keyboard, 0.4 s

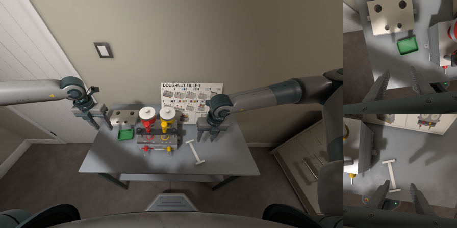R 184 559 306, 0 100 1, 100 0 -1, 60. L -366 517 352, 0 100 0, 100 0 -1, 61. Base. Head 0 49. Camera 710, 0 75 66, 100 0 0

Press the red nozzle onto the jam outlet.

R> a1 s1
